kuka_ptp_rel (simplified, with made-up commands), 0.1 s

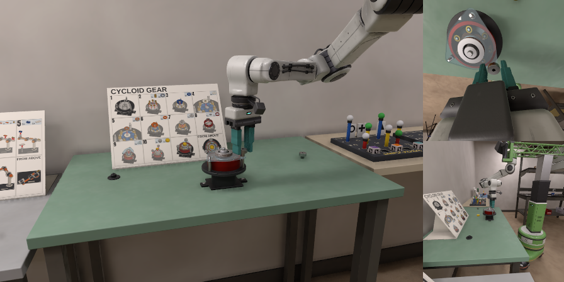R joints 17 64 -113 135 56 -93 102, 561 266 116, 0 0 -100, 33 -94 0, 33. Torso joints 536. Base. Camera -262 557 389, 93 -22 -28, -24 -97 -1

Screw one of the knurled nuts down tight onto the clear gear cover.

PTP_REL {A1 -0.39, A2 1.36, A3 -0.36, A4 0.24, A5 0.69, A6 1.28, A7 -11.10}
SET_torso({t1 -1.2})
